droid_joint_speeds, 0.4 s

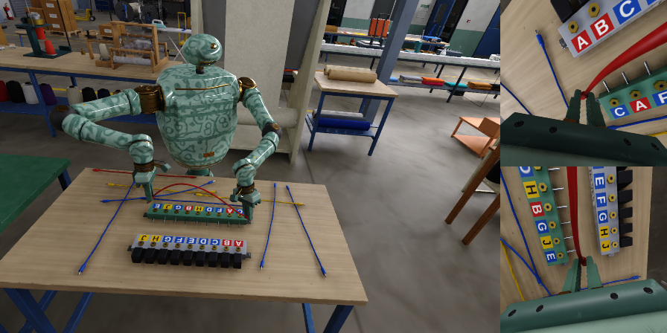R joints 95 79 -105 132 98 -88 18, 358 -335 165, 16 -1 -99, 88 -45 15, 11. L joints 74 2 -84 63 87 -99 17, 554 0 94, 22 6 -97, -94 -25 -23, 12. Torso joints 404. Base. Camera 1198 -453 870, -69 46 -56, 51 86 9

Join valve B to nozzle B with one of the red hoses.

[0.00, 0.00, 0.00, 0.00, 0.00, 0.00, 0.00, 1.00, 0.00, 0.00, 0.00, 0.00, 0.00, 0.00, 0.00, 1.00, 0.000, 0.000, 0.000, -0.063]
